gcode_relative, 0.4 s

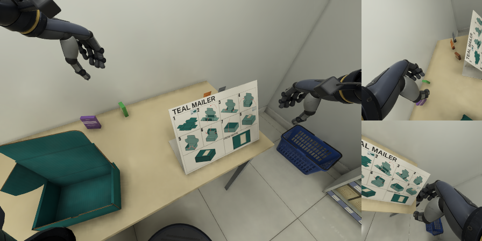R 468 -280 327, 5 1 -100, 98 21 5, 47, tips 15 16 124, 21 78 125, 4 78 125, -13 78 121, -27 80 109. L 468 279 432, 5 -1 -100, -98 21 -5, 39, tips 15 -20 124, 21 -74 125, 4 -74 126, -12 -75 122, -27 -77 109. Base. Head 6 49. Camera 128 7 644, 65 7 -75, 10 -99 0

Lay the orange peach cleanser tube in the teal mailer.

T1 G91 G1 X-0.6 Y-0.4 Z0.0
T2 G91 G1 X0.0 Y0.0 Z0.0 A0.0 B0.0 C0.0 S39.1
M100 (base) 5.8 -0.3 -6.6
